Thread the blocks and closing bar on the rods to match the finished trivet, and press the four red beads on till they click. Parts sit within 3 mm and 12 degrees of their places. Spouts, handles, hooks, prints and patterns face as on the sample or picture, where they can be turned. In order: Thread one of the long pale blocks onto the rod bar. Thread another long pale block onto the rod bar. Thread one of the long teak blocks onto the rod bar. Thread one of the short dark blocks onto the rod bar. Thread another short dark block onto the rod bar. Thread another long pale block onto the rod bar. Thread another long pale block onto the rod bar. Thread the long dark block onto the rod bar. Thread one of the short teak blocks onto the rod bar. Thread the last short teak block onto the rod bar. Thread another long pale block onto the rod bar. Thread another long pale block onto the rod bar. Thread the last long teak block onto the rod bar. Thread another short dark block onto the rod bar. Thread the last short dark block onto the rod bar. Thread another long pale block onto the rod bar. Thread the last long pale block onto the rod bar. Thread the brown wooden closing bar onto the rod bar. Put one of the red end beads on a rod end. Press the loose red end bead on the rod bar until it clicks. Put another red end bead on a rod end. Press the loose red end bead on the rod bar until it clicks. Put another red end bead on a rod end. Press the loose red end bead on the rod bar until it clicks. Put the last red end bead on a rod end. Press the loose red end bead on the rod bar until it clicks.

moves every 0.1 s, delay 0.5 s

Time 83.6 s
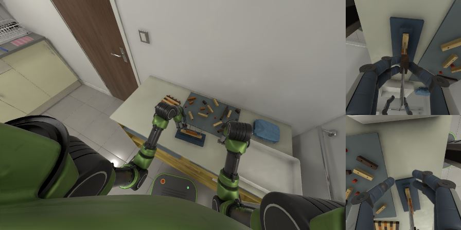C557 R575661318500600500456500410034t500474646i512525647m488525647e558656233 L519668339543588482536501593011t500516646i512488646m488487647e453656263

L500500499
hold
hold
hold
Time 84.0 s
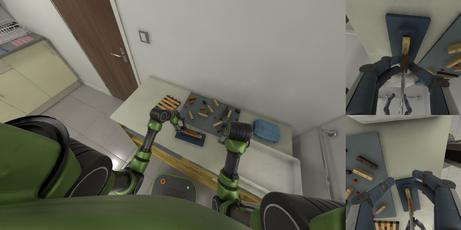C557 R575661318500600500456500410034t500474646i512525647m488525647e558656233 L518674339554582479536501593012t500516646i512487646m488487647e451656259

L500500499
L501500499
hold
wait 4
L500500499503499505500
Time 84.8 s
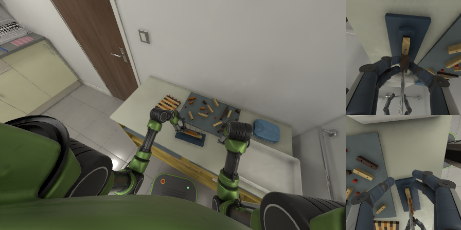C557 R575661318500600500456500410034t500474646i512525647m488525647e558656233 L519674339554582479536501593012t500516646i512487646m488487647e451656259

L500500499504499511500
L501500499505499513500
L501500499504500512500
L500501498503500507500
L500502499
L499504499
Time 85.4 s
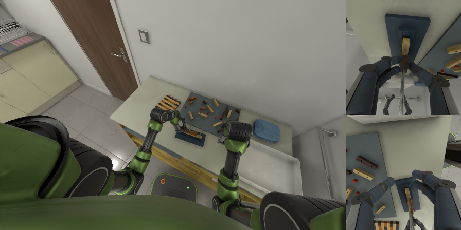C557 R575661318500600500456500410034t500474646i512525647m488525647e558656233 L519675339551584481535500594012t500516646i512487646m488487647e451656259

L499506499
L499508499
L499509499
L499510499
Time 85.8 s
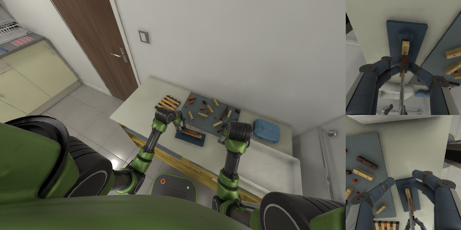C557 R575661318500600500456500410034t500474646i512525647m488525647e558656233 L519675339540590485535501594012t500516646i512487646m488488647e452656260

L500509499
L500507499
L500505499
L499503500
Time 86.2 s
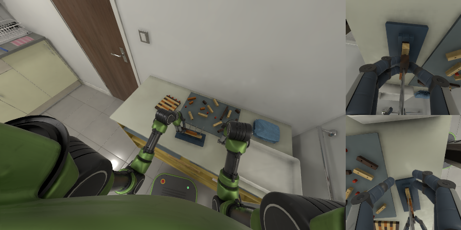C557 R575661318500600500456500410034t500474646i512525647m488525647e558656233 L519678339540590485535501594012t500516646i512487646m488488647e452656259

hold
hold
L500500499
hold
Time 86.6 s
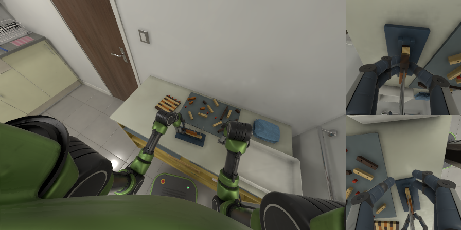C557 R575661318500600500456500410034t500474646i512525647m488525647e558656233 L519681339540590485535501594012t500516646i512487646m488488647e451656259

Li500502499m500503499
Lt500499500i500501500m500501500
Lt500501500i500499500m500499500
Lt500502500i500498500m500498500
Lt500504500i500497500m500497500
Lt500505500i500495500m500496500
Lt500509500i500490500m500489500
Li500491500
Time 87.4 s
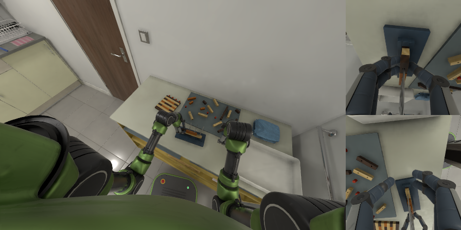C557 R575661318500600500456500410034t500474646i512525647m488525647e558656233 L519681339540590485535501594012t500516646i512487647m488487647e451656259

hold
Lt500501500
R500500501 L500498499
R499502510500502500500 L500489499
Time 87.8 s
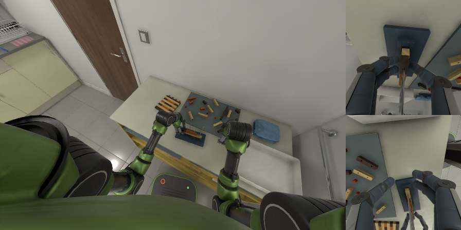C557 R575661318500600500456500410034t500474646i512525647m488525647e558656233 L519681339540590485535501594024t500523646i512481647m488482647e451656258

R498505522501504501500 L498480499500499501500
R497509539501507502500 L487476501501497503500
R497513553502509503500 L473477502502493505500
R497515562502511503500 L455481502503489509500
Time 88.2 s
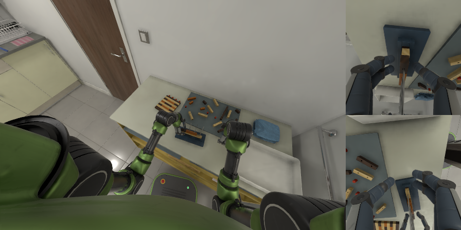C557 R575661318500600500456500410034t500474646i512525647m488525647e558656233 L519681339540590485535501594035t500527646i512475647m488475647e451656259

R496516565502512503500 L441482502503485512500
R496515566503512502500 L432483501503483514500
R496515567503512502500 L429484500503482514500
R496516567504512502500 L428484499502482515500
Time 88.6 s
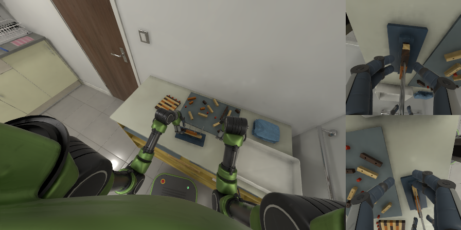C557 R574664330498600501449499414034t500474646i512525647m488525647e559656243 L515674340538592487531500595035t500527646i512475647m488475647e452656259

R497516567504512502500 L428485499501482515500
R497517567504512502500 L429485500500482515500
R497516567504511502500 L432486500499483515500
R496517567504512502500 L443488500499485513500
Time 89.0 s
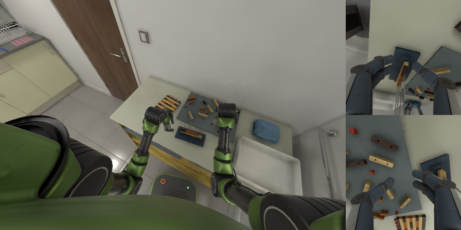C557 R572670354495600503437499422034t500474646i512525647m488525647e560653261 L492668341526597497512500599035t500527646i512475647m488474647e449656254

R496517566504512502500 L458491500499489510500
R496517565504512502500 L476495499499494506500
R497516561504511502500 L489497499
R498513550503509502500
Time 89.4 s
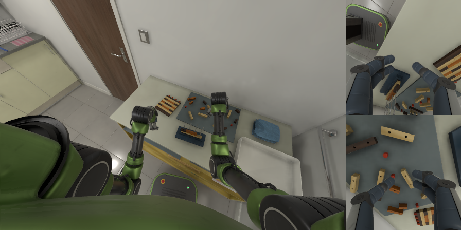C557 R571676378493599507427500432034t500474646i512525647m488525647e560645279 L467663340509600501490500599035t500527646i512475647m488474647e449656252

R498510536503507501500
R499505520
hold
hold
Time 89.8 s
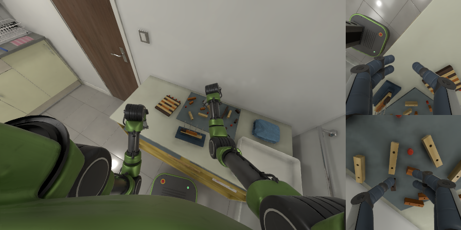C557 R569683401491599512418500443034t500474646i512525647m488525647e559632298 L456661340500600500480500598035t500527646i512475647m488474647e450656254

hold
hold
hold
hold
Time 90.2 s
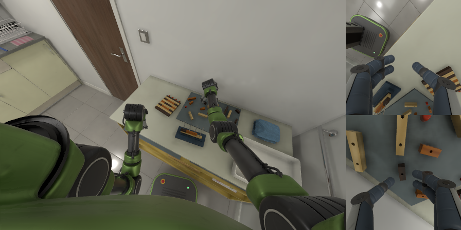C557 R569685411491599514414500449034t500474646i512525647m488525647e558621307 L455661340500600500480500598035t500527646i512475647m488474647e450656254

hold
R501499498
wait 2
R500499498
hold
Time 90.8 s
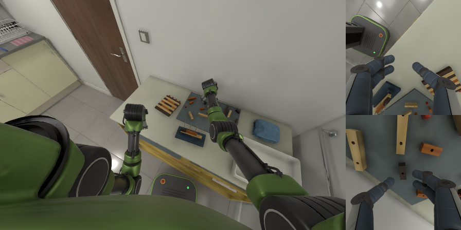C557 R569685411491599515414500449034t500474646i512525647m488525647e558621307 L455661340500600500480500598035t500527646i512475647m488474647e450656254

hold
R500506498t500506500i500494500m500495500
R500513498
R501517498t500506500i500494500m500495500
R501515499t500506500i500494500m500495500
R501510499t500506500i500494500m500495500
R500505499t500506500i500494500m500495500
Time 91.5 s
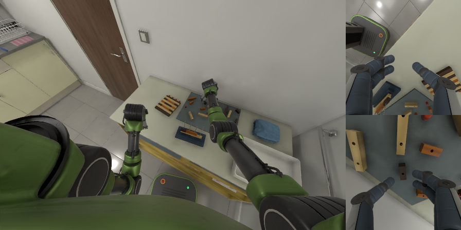C557 R569686411491598515414500449034t500474646i512525647m488525647e559622307 L455661340500600500480500598035t500527646i512475647m488474647e450656254

Rt500506500i500494500m500495500
Rt500501500i500497500m500495500
R500500498t500503498i500497498m500498499
Rt500506497i500495497m500497498
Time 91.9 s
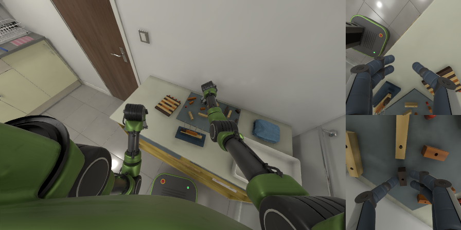C557 R569691411491599515414500449021t500481646i512519647m488520647e559621308 L455661340500600500480500598035t500527646i512475647m488474647e450656254

Ri500496498
hold
hold
R500497498
